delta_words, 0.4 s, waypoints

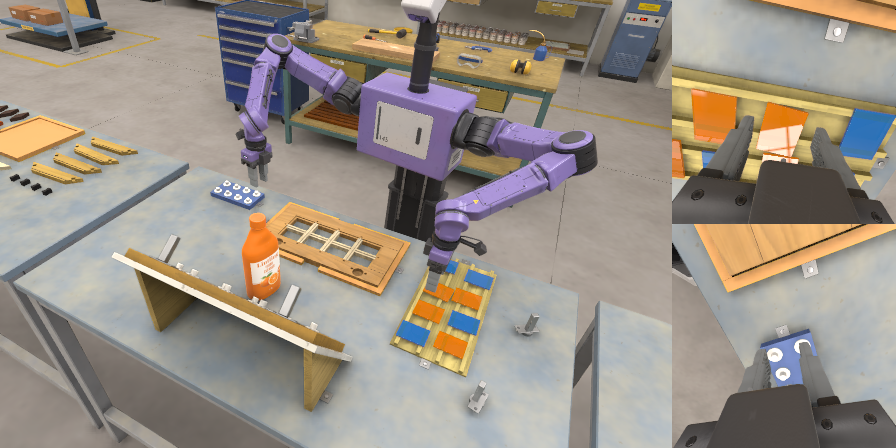R -228 757 1209, 0 100 0, -58 0 -81, 35. L 304 807 820, -1 100 0, 46 0 89, 66. Base. Camera 865, 2 61 79, 100 -4 0

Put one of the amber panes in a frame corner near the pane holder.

R left 1 L right 4 down 10 near 2 cw 6 B500500500
